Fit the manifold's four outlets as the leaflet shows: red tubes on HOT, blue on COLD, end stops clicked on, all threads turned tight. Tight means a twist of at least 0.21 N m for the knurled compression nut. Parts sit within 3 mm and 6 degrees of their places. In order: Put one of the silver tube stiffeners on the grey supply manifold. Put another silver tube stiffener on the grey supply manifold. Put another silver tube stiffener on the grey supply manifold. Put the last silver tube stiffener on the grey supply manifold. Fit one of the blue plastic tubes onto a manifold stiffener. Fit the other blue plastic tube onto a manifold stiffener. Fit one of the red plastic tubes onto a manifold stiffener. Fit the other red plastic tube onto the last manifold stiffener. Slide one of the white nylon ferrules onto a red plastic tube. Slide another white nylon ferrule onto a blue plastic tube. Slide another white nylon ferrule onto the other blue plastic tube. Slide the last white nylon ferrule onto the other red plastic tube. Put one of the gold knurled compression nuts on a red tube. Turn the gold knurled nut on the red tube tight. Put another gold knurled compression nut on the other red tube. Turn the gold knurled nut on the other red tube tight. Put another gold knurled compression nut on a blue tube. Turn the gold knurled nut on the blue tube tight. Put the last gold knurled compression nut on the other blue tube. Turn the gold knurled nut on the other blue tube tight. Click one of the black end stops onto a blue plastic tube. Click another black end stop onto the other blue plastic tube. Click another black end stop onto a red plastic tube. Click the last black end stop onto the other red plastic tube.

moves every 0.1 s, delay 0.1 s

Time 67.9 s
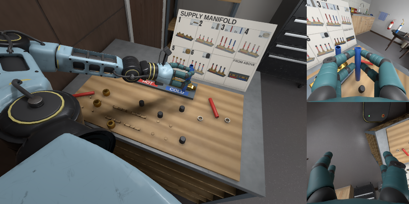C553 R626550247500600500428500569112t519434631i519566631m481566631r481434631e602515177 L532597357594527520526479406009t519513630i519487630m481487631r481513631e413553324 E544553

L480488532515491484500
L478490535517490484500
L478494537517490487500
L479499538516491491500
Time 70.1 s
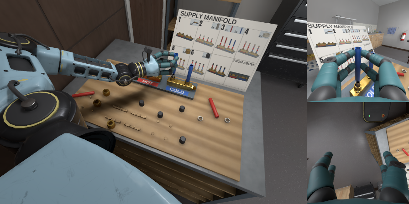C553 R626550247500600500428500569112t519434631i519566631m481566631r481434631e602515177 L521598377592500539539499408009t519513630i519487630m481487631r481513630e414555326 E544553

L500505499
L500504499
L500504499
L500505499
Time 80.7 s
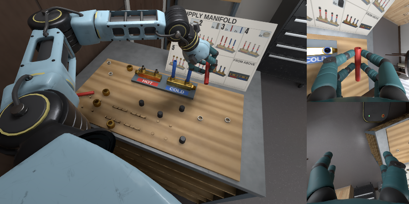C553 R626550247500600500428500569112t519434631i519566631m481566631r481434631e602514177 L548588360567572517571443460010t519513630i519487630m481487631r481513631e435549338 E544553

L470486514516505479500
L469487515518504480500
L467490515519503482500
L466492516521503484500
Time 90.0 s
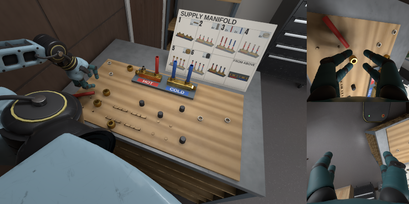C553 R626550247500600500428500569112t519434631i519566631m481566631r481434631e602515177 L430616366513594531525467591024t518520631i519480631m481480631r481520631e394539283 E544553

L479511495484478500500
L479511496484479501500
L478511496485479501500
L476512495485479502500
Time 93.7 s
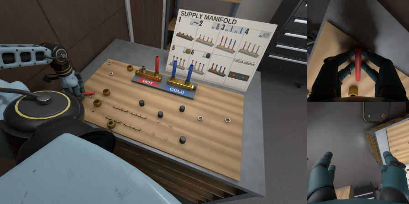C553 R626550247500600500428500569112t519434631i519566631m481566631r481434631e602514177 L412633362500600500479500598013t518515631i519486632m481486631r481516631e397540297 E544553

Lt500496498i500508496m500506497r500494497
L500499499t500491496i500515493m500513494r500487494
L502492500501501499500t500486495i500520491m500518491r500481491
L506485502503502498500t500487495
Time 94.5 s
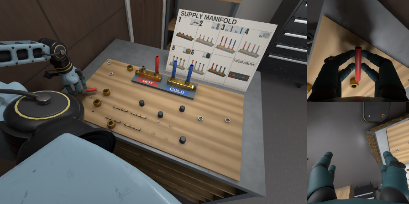C553 R626550247500600500428500569112t519434631i519566631m481566631r481434631e602514177 L417628364503600506486495599010t518514630i519488631m481488631r481514630e396539295 E544553

L520489510515520497500e495502484
L518490508516520498500e496504486
L517490508516520498500
L517490507516520498500
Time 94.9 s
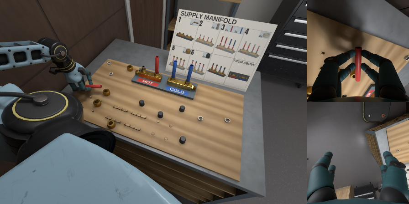C553 R626550247500600500428500569112t519434631i519566631m481566631r481434631e602515177 L423625368509597521507479598010t518514630i519488631m481488631r481514630e395540291 E544553

L518490508517520499500
L518490508517520500500
L518490508517520500500
L518490507517520500500
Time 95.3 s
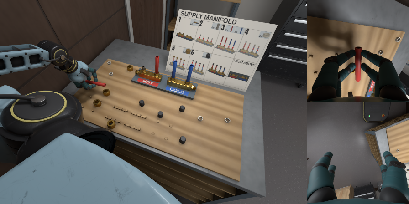C553 R626550247500600500428500569112t519434631i519566631m481566631r481434631e602514177 L429622371515592535527462588009t518514630i519488631m481488631r481514630e394540287 E544553

L518489507517519500500
L519489507518519501500e498507491
L519489508518519501500e498508492
L519489508518519502500
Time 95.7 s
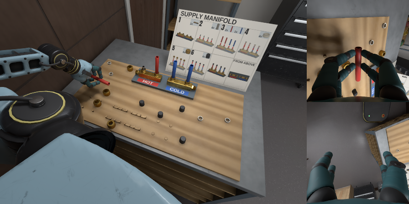C553 R626550247500600500428500569112t519434631i519566631m481566631r481434631e602515177 L436618374525584549547445570009t518514630i519488631m481488631r481514630e393542283 E544553

L519489507518518502500
L519489507519518502500
L520489507519518502500
L520489507519518503500
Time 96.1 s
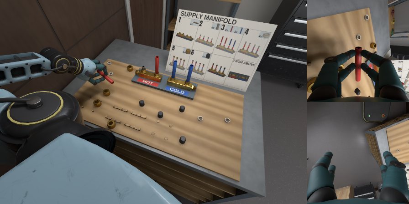C553 R626550247500600500428500569112t519434631i519566631m481566631r481434631e602515177 L442615377534574559560435547009t518514630i519488631m481488631r481514630e393544282 E544553

L520489507519517503500
L520489507520517504500
L520489506520516504500
L520488506520516504500
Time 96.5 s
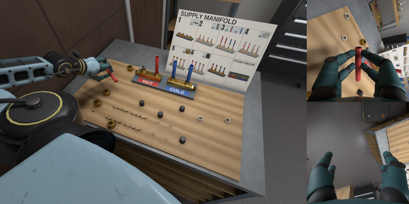C553 R626550247500600500428500569112t519434631i519566631m481566631r481434631e602515177 L448612380542564565569431524009t518514630i519488631m481488631r481514630e393544282 E544553

L521489506520516504500
L520489506521516504500
L520489506521515504500
L521489505521515504500
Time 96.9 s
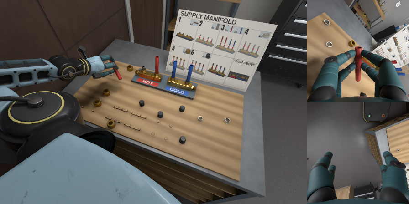C553 R626550247500600500428500569112t519434631i519566631m481566631r481434631e602515177 L455608382551551570574432496009t518514630i519488631m481488631r481514630e393543285 E544553

L521490505521514505500
L520490505521514505500
L520490505522513505500
L520490504522513505500
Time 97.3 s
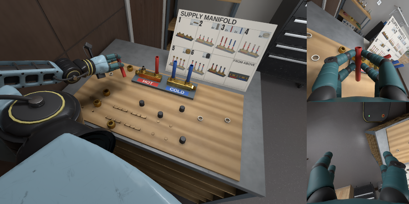C553 R626550247500600500428500569112t519434631i519566631m481566631r481434631e602515177 L463604385561536571574442466009t518514630i519488631m481488631r481514630e394544290 E544553

L520490504522513505500
L520490504522513505500
L520491504522512505500
L519492504523512505500
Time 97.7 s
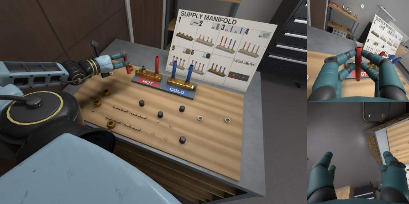C553 R626550247500600500428500569112t519434631i519566631m481566631r481434631e602515177 L469601386569523569571457444009t518514630i519488631m481488631r481514630e395547295 E544553

L519492504523511505500
L519492504523511505500
L520492505523511505500
L522492505522511505500
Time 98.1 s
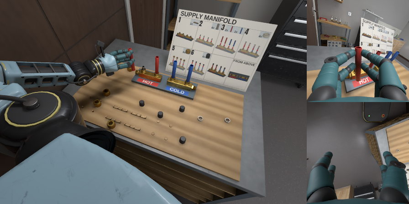C553 R626550247500600500428500569112t519434631i519566631m481566631r481434631e602515177 L476598388576510564564477427009t518514630i519488631m481488631r481514630e397550301 E544553

L524493506520510505500
L525494507518509504500
L523497507513507503500
L519500505509506502500
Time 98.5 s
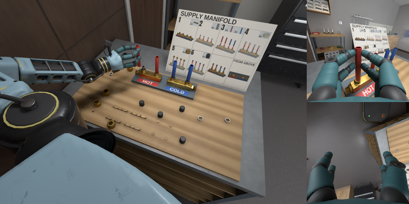C553 R626550247500600500428500569112t519434631i519566631m481566631r481434631e602515177 L482596390582502557557495418009t518514630i519488631m481488631r481514630e399552306 E544553

L513501503
hold
hold
hold
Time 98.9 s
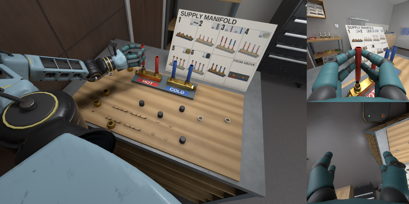C553 R626550247500600500428500569112t519434631i519566631m481566631r481434631e602515177 L487597391584500554554500416009t518514630i519488631m481488631r481514630e402553311 E544553

hold
L499502499
L498505500500500499500
L498507500
L499507500
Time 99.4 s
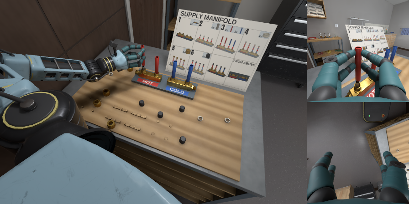C553 R626550247500600500428500569112t519434631i519566631m481566631r481434631e602515177 L486598391584499554554500416009t518514630i519488631m481488631r481514630e403553312 E544553

L499505499
L500504499
L500504499
L500505499
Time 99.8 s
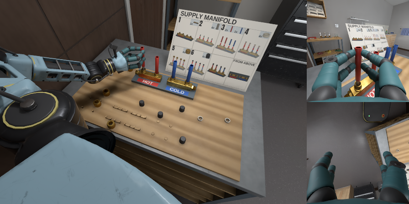C553 R626550247500600500428500569112t519434631i519566631m481566631r481434631e602515177 L486600391584499554554499416009t518514630i519488631m481488631r481514630e404553313 E544553

L499507499
L499508498t500490496m500518491
L499509499
L500510499
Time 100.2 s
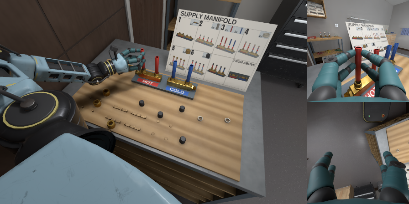C553 R626550247500600500428500569112t519434631i519566631m481566631r481434631e602515177 L486603391584499554554499416009t518514630i519488631m481488630r481514630e405554314 E544553

L500510499
L500510499
L500508499
L500506499e504497507
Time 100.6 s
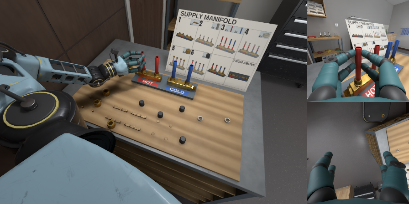C553 R626550247500600500428500569112t519434631i519566631m481566631r481434631e602515177 L486606391584499554554499416009t518514630i519488631m481489630r481514630e406554316 E544553

hold
hold
hold
L500500499
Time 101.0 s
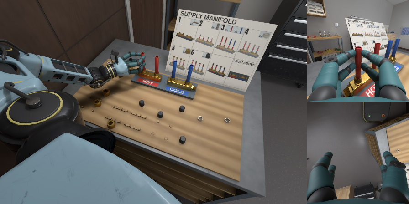C553 R626550247500600500428500569112t519434631i519566631m481566631r481434631e602515177 L486607392584499554554499416009t518514630i519488631m481489630r481514630e407553318 E544553

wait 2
Lt500492497i500514494m500513494r500486494
Lt500497499i500505498m500505498r500495498
Lt500501500i500499500m500499500r500501500
L498499498t500503500i500497500m500497500r500503500
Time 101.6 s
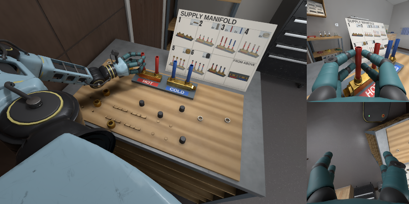C553 R626550247500600500428500569112t519434631i519566631m481566631r481434631e602515177 L486607392584499554554499416012t518515631i519487631m481487630r481515631e407553318 E544553

L492495494t500505500i500495500m500495500r500505500
L484490490t500506500i500491500m500492500r500506500
L477490490499497501500t500504500i500493500r500504500
L475493493497494502500
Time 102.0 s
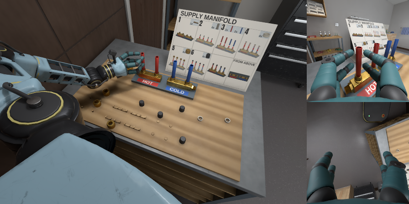C553 R626550247500600500428500569112t519434631i519566631m481566631r481434631e602515177 L482605389584500555555499416025t518521631i519480631m481480631r481521631e404552314 E544553

L475499497493491506500
L476504500489488509500
L478507500485487511500
L478509500483487513500
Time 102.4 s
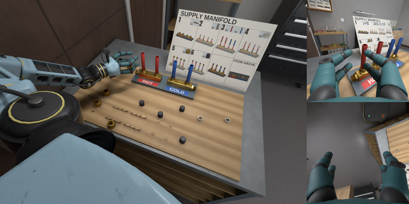C553 R626550247500600500428500569112t519434631i519566631m481566631r481434631e602515177 L475606390576512564564496424027t518522631i519478631m481479631r481521631e400549307 E544553

L479509499482487514500
L479509500482488516500e491496479
L480509500482489517500e493499482
L480509501481491517500e494504486
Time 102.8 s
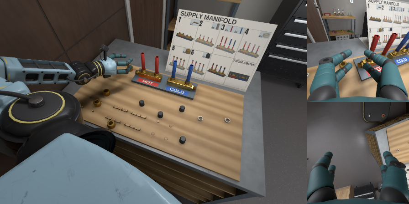C553 R626550247500600500428500569112t519434631i519566631m481566631r481434631e602515177 L468610390563537569575494434027t518522631i519478631m481478631r481521631e397547300 E544553

L480510500480492517500e497505492
L480509501480493517500
L479509502480493517500
L480509503480493517500
